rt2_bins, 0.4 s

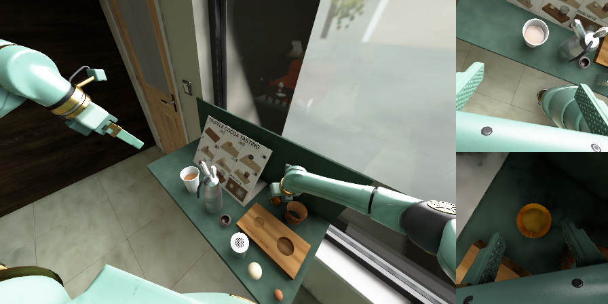R 536 -94 66, 27 10 -96, 31 -95 -1, 68. L 367 395 427, 42 -16 -90, -35 -94 0, 110. Base. Head 15 42. Camera 106 23 679, 72 20 -67, 27 -96 0

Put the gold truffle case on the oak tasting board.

0 137 130 95 127 127 128 96 128 128 128 128 128 128 0 128 128 128 128 128
